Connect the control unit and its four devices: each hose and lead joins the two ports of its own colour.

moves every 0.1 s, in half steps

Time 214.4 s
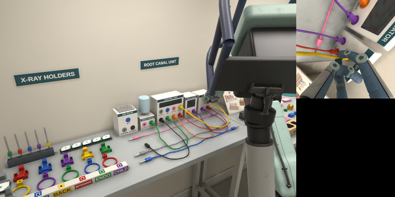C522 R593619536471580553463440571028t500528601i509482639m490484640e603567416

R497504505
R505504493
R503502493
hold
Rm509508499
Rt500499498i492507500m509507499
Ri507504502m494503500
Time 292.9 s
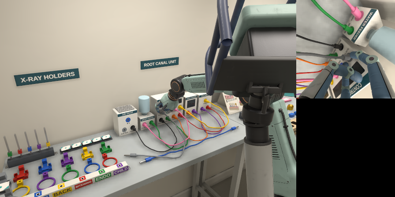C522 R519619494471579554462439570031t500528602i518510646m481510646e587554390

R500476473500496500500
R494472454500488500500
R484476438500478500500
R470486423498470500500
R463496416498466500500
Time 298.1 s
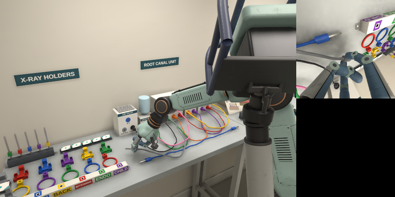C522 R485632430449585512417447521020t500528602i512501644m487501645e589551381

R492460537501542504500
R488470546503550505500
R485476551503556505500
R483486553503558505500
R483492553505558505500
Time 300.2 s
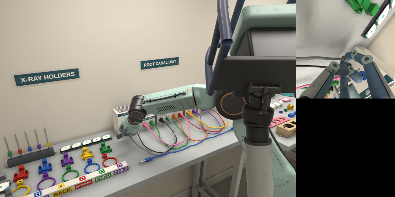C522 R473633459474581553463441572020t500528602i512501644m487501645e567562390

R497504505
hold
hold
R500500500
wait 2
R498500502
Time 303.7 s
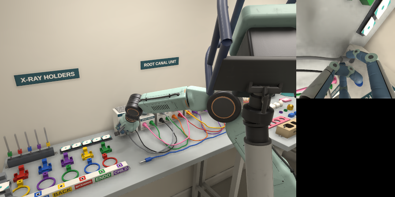C522 R470634466473580553463441572027t500528601i517500641m481501642e562566393

Rt500500502i507508503m494507502
Ri501507505m500507504
Ri496506505m504506505
Ri496503503m505503503
Ri497502501
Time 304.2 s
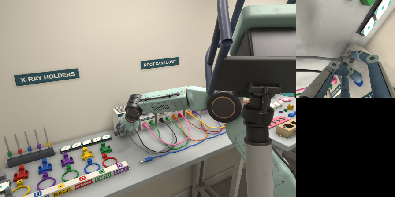C522 R470634466473580553463441572033t500528603i520510646m480510646e562566393

Ri498501501m502501500
hold
Rm501501500
R502500498
R504500491
R506500482500498502500
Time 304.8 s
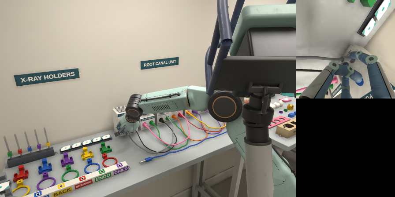C522 R470634465473580553463441572031t500528603i518510647m481511646e563565393

R510502473503496503500
R513502466
R510502473502498502500
R506502488
R503500495
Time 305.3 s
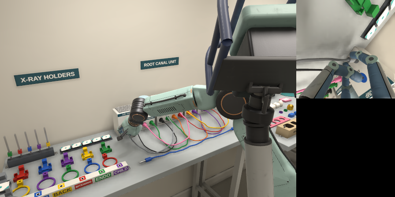C522 R473634459470579554463438569031t500528603i518510647m481511646e568561390

hold
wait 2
Ri493496499m507496500
hold
Ri492496499m507496499
Ri492496498m509495497
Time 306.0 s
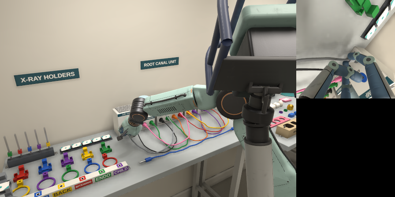C522 R473634459471579554463439570022t500528603i512507646m487508647e568561390

Ri492495497m509494497
Ri493496497
hold
Ri493497497
Rt500499497i490495495
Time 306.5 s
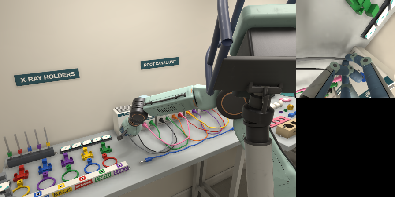C522 R473634459471579554463438570016t500528603i507503645m489506647e568561390

Ri489495495
Rt500499497i488495493
Ri487495492
R500504498
R500506500t500500501i487496492
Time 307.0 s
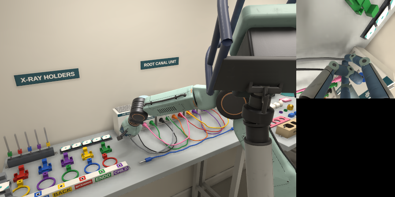C522 R473634459470579554463438569014t500527599i505502645m488505647e568561390

R499506504500502498500t500501501
R496506509
R495504513
R493504516t500500501i497501498
R490504521498500502500t500499499i495503497
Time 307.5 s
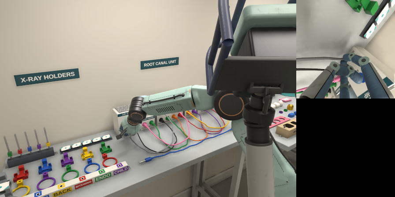C522 R472634460472579554463439570014t500528600i505498643m488500645e566563390

R489504523493498514500i493507496
R489504525488498521500i492507497
R487504525499500504500i491507498
R482504529513500483500i491508499
R478506530517500474500
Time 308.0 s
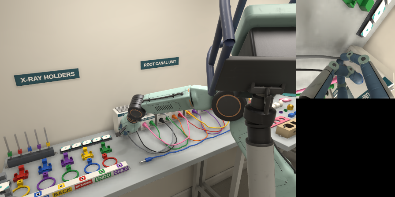C522 R471633463470579553464439571020t500527599i506491639m488489641e565564392

R479506533515500474500
R481508535505500495500
R484510536497500515500t500501502
R487510536496500517500
R487510534t500500499i495512503
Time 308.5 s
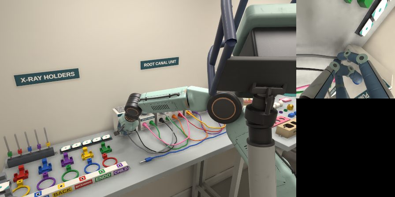C522 R469633466473580554462440570029t500528601i506483636m488482638e562567393

Rm504512504
hold
hold
hold
R490510521496498517500
R493510516492498526500
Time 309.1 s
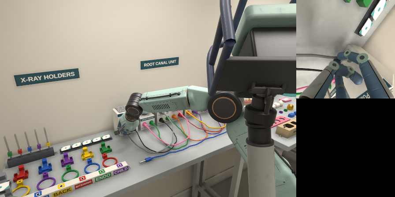C522 R469633466469580551465440572029t500527598i507483635m489482637e564565393

R491510516502500508500
R487510517513500483500t500501503
R484510520517500474500t500501502
R485508524517500476500t500500499i496508503
R487508525507500494500m502507503
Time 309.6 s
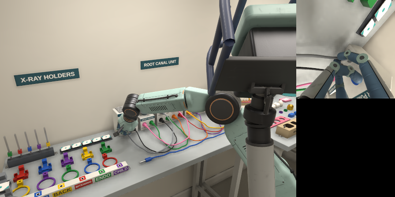C522 R469633466476580555459440569029t500528601i506483635m488482637e560568393

R490508527497500515500
R490508527496500517500
hold
R491508516t500500501i497506503
Rt500500502m502504502
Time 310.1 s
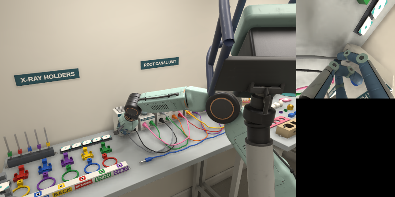C522 R469633468472580554463440570029t500528599i506482634m488482637e561567394

R491508516
Rt500501502
R491508516501498504500
R495508513495498515500t500500498i498505502
R496508511491500523500
R492508512499500506500
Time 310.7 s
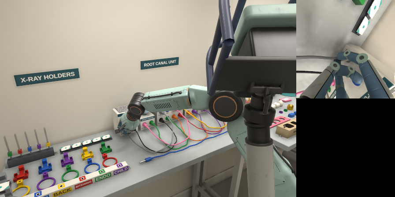C522 R469633468465579550468439573030t500528599i506482635m488482637e564565394

R489508513511500483500
R487508513517500474500
R487506515517500476500t500500501
R488506519507500494500m501503501
R490506521495500515500t500500502
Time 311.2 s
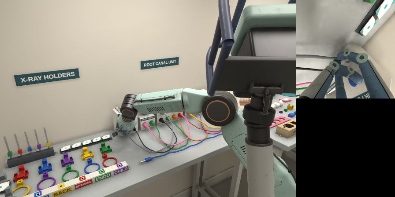C522 R468633468479579557458440568030t500528599i506482634m488482637e559569394

R492506520493498516500
R491506516498498509500
hold
hold
R497506503
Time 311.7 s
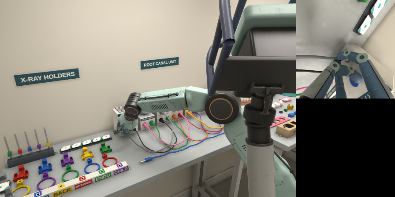C522 R468633469472580554462440570030t500528601i507482634m488482636e561568394

R502506491
R503506493t500500499
R502506498i498502500m503500499
Ri497499499
Rt500500501
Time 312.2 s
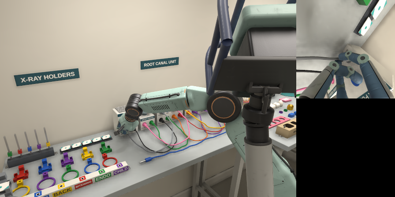C522 R469633467471579554463439570026t500528600i506486636m487486638e562566393

Rt500500502i506503505m490505504
Rt500500501i510505505m494503500
Rt500500498i510505505m495504500
Rt500499497i509505503m494505500
Ri506512504m494514505
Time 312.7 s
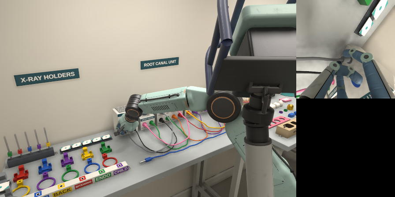C522 R469634467471579554463439570030t500527599i517492642m479491640e562566393

Ri505514504m497513506
Ri503513504m501511505
Rt500501501i500510502m504509503
Rm504507501
Rt500501502m503505501
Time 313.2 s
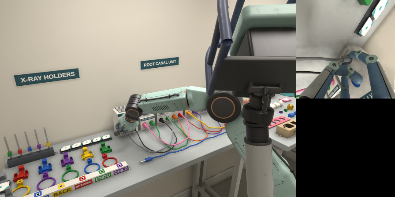C522 R469634467471579554463439570031t500528600i519509646m481509646e562566393

Rt500500502i499502500
Rt500500503i499503501
Ri499504501m501501500
R502498500m502502500
R506486490500498500500i499505501m501501500
R514472480500492500500i500504501
R525466466500478500500i501500500m499499500
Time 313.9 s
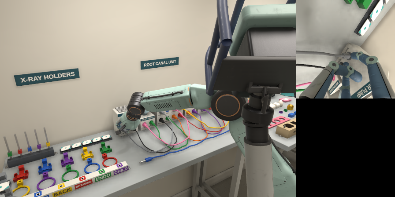C522 R471630464469579553459438568031t500528603i517514647m482511646e565564392

R533468456500462498500i501497499
R542472448498450498500
R545480445498444498500
R547486442498442498500
R545492443498440498500
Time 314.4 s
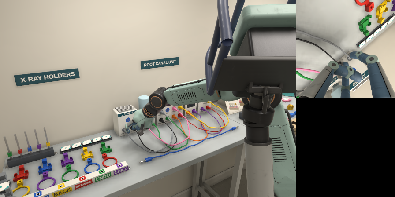C522 R482623449448579532432439541031t500528603i518511646m482510647e584553384

R543494445498438498500
R541496446498438498500
R539500446498438498500
R537504447498438500500
R538506449498438500500
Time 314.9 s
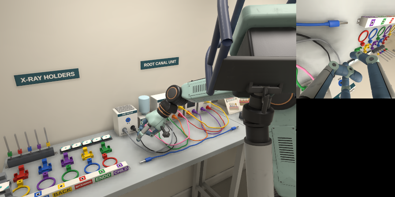C522 R491623435439579504421439503031t500528603i518511646m482510647e594549379

R536510451498440498500
R533512456498444498500
R527518463498450498500
R520520471498462498500
R514522480500476498500
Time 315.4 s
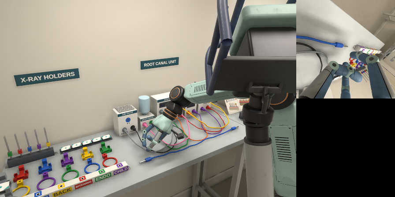C522 R500627423445580474428440465031t500528603i518511646m482510647e593550380

R508520488500488498500
R503516495
R502510498500498500500
hold
hold
hold
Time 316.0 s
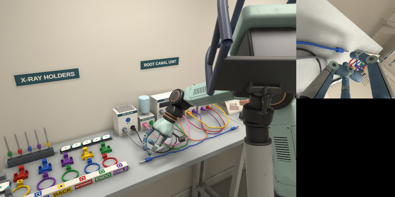C522 R501630421447580472430440462031t500528603i518511646m482510647e593550381

hold
R505516505
R508534508
R506542507498500500500
R501538504
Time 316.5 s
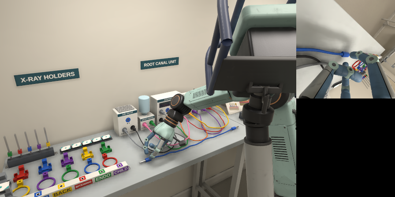C522 R502636422447580472430440462031t500528603i518511646m482510647e591551383

R500528502
R500518500
R500510500
R500504500
hold
hold
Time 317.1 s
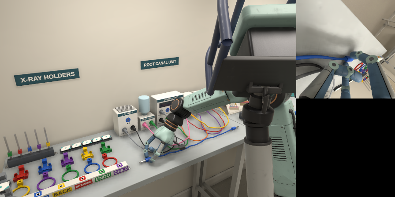C522 R502641423447580471430440463031t500528603i518511646m482510647e590552384

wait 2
Ri491495500m508496500
Ri484491494m516491494
Ri484490493m517491493
Ri481489489m519490490
Ri480491487m520492487
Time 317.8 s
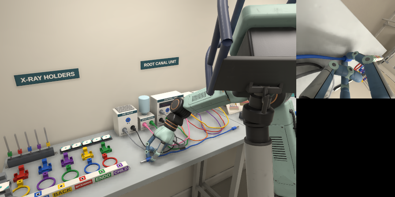C522 R502640423447580471430439463020t500528603i513504646m487504646e590552384

Ri480493488m520494488
Ri480496489
hold
Rt500500499m519497490
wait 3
R500492502
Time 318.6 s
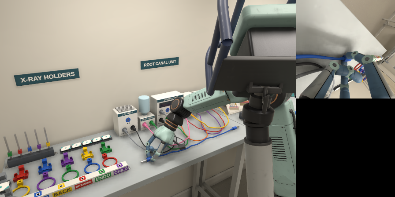C522 R502640423447580471430439463019t500528602i512501645m488502645e590552384

R498478502
R496458501
R492440500500504500500
R489420496500516500500
R484410493500530500500
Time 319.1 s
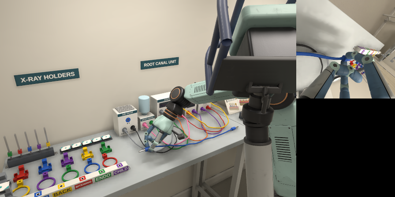C522 R500625423445580476427440468019t500528602i512501645m488502645e593550381

R481404490502544500500
R477406491502552500500
R476418495500558500500
R476432503500562498500
R478446511500564500500
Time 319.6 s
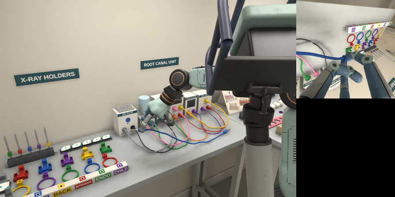C522 R493603423441581506420441508019t500528602i512501645m488502645e604547373

R477458517500564502500
R477470528498566502500
R477484536500566500500
R479500546500564500500
R482510555500562502500
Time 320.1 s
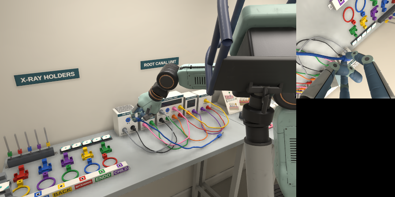C522 R488598433455581538438441552019t500528602i512501645m488502645e599548376

R482526567500560500500
R482538576500556500500
R483546580500542500500
R486548575502526500500
R490540558502512500500
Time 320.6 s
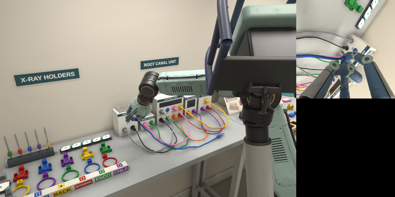C522 R484609453472581552462441571019t500528602i512501645m488502645e582553383

R492532545
R494522528
R495512515
R497506507
hold
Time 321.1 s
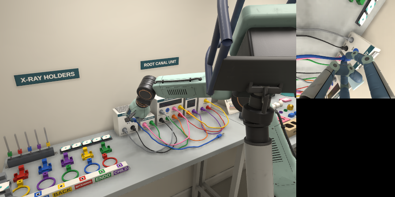C522 R483613458473581552462441571019t500528602i512501645m488502645e577556386

hold
hold
R491514504500500502500
R484528510503500503500
R483534514505500503500
R485526514505498503500
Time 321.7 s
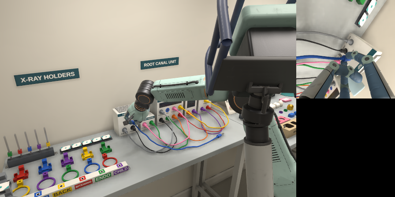C522 R480618460471579554463439570019t500528602i512501645m488502645e575557387

R488518511
R494510508
R497504505
hold
hold
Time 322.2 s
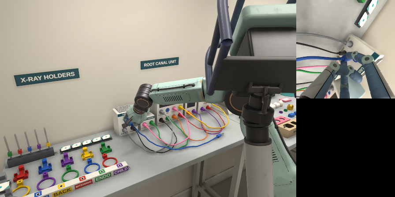C522 R478621462470578554463438569019t500528602i512501645m488502645e574558388

hold
R501500504
R500500508
R498500509
R495500507
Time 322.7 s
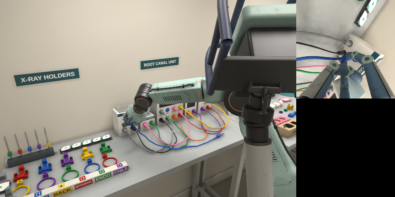C522 R478621464470579554463438569019t500528602i512501645m488502645e573558389

R496500509
R494500512
R494500512
R494500512
R494500510
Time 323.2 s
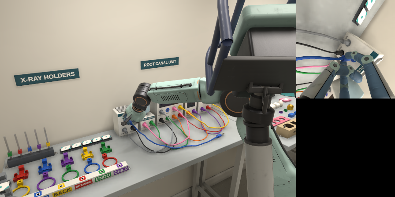C522 R477621466470579554463438569019t500528602i512499644m487500644e571560390

hold
hold
hold
R494502510
R491502514
R487502517
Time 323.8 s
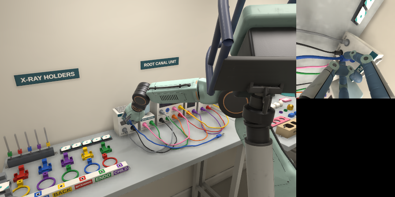C522 R476621467470579554463438569020t500528602i511496643m487497643e570561391

R488502519
R491504514
hold
R497504505
R500504500
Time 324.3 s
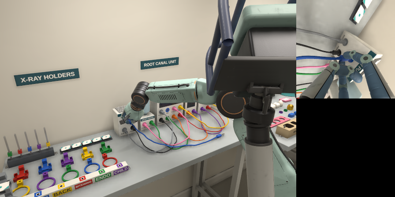C522 R475620469470578554463438569020t500528602i511495642m487496643e569562392

R500504500
hold
hold
Ri501503498m500504498
Ri509506499m491506499
Ri509506499m491506499
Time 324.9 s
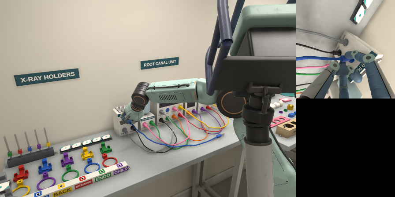C522 R475621469470578554463438569022t500528602i514498642m485499642e569561391

Ri509505498m490505498
Rt500500499i506507502m495506502
Ri501507504m500506504
Ri497505505m504505505
Rt500500501i496503503m505503503
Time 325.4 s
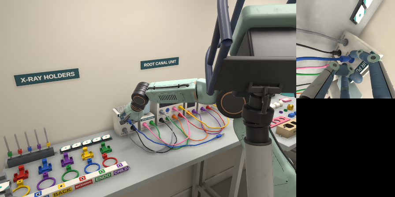C522 R475621469470578554463438569033t500528601i521509645m479509646e569562391

hold
Ri498501501
hold
hold
R505502493
R509502486502500498500
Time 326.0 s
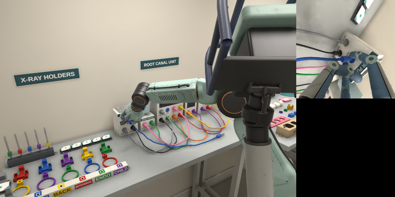C522 R476621468470578554463438569031t500528602i518510647m481510646e569561391

R513502477502502498500
R517504474
R514504480
R508502490
hold
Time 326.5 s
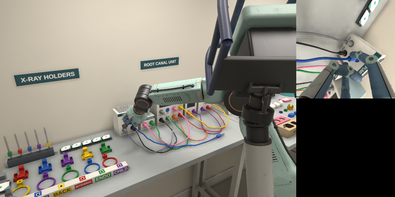C522 R479622463471578555463438569031t500528602i518510647m481510646e573558388

R502500498
R500500498
hold
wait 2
Ri493496499m507497500
hold
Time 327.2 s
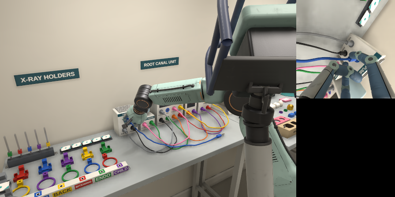C522 R479622463471578555463438569026t500528602i515508646m484509647e573558388

Ri492496499m508496499
Ri492496498m509495497
Ri492495497m509495497
Ri491495497m509495497
Ri491495496m510495496
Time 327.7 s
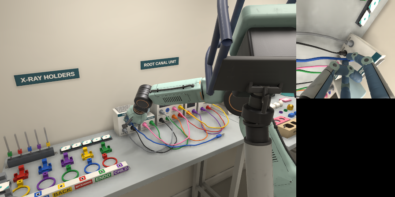C522 R479621463471578555463438569016t500528602i510504646m491504646e573558388

Rt500500498
Rt500500497
Ri491497496
hold
Rm509497495
hold
